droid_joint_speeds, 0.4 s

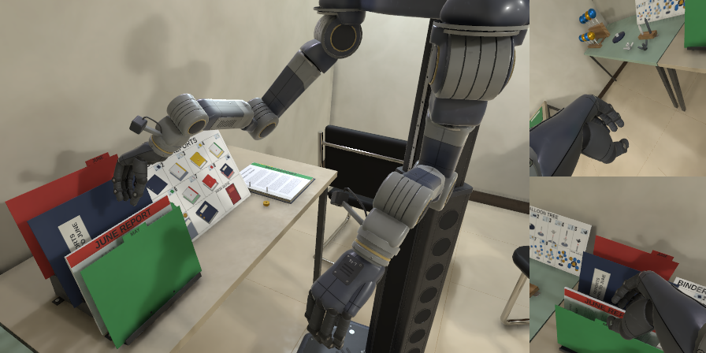R joints 13 46 -51 76 -2 -82 95, 643 -107 314, 32 27 -91, 64 -77 0, 22, tips 15 29 125, 21 65 125, 4 65 125, -12 66 122, -28 68 109. L joints 56 -19 -23 125 6 -72 -22, 350 303 243, 0 0 -100, -97 -25 0, 20, tips 15 -29 124, 21 -64 126, 4 -64 125, -12 -65 122, -28 -67 109. Torso joints 760. Base. Camera 586 667 739, -29 -84 -47, -94 33 -1

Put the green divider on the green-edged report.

[0.00, -0.17, -0.11, -0.28, -0.14, 0.38, 0.17, 0.78, 0.000, 0.000, 0.000, 0.000, 0.000, 0.000, 0.000, 0.000, 0.000, 0.000, 0.000, 0.000, 0.000, 0.000, 0.000, 0.00, 0.00, 0.00, 0.00, 0.00, 0.00, 0.00, 0.80, 0.000, 0.000, 0.000, 0.000, 0.000, 0.000, 0.000, 0.000, 0.000, 0.000, 0.000, 0.000, 0.000, 0.000, 0.000, 0.000, 0.000, 0.000, 0.000]
